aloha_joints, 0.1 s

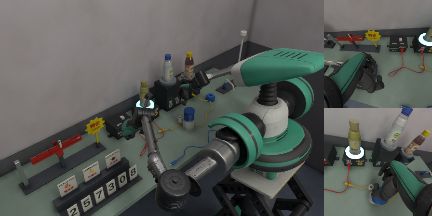R joints 96 32 -85 114 -128 93 -66, 510 -17 161, 10 27 -96, 88 -48 -4, 15, tips 18 26 106, 17 68 108, 7 43 74, -10 41 66, -22 39 60. L joints 88 97 -71 128 80 -66 72, 443 328 193, 6 -40 -91, -87 -47 16, 14, tips 17 -26 106, 17 -68 108, 7 -44 74, -10 -40 66, -22 -40 59. Torso joints 232. Base. Camera -325 891 1012, 60 -55 -58, -69 -73 -1
[1.543, 1.701, -1.239, 2.242, 1.397, -1.155, 1.257, 0.15, 0.017, -0.026, 0.106, 0.017, -0.068, 0.108, 0.007, -0.044, 0.074, -0.010, -0.040, 0.066, -0.022, -0.040, 0.059, 1.676, 0.560, -1.481, 1.984, -2.232, 1.616, -1.157, 0.15, 0.018, 0.026, 0.106, 0.017, 0.068, 0.108, 0.007, 0.043, 0.074, -0.010, 0.041, 0.066, -0.022, 0.039, 0.060, 0.232, 0.000, 0.000, 0.000]

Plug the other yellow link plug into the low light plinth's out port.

[1.543, 1.702, -1.239, 2.242, 1.398, -1.154, 1.256, 0.15, 0.017, -0.026, 0.106, 0.017, -0.068, 0.107, 0.007, -0.044, 0.074, -0.010, -0.041, 0.066, -0.021, -0.040, 0.058, 1.651, 0.403, -1.533, 1.843, -2.297, 1.575, -1.151, 0.15, 0.018, 0.026, 0.106, 0.017, 0.068, 0.108, 0.007, 0.043, 0.075, -0.010, 0.041, 0.066, -0.021, 0.039, 0.060, 0.232, 0.000, 0.000, 0.000]
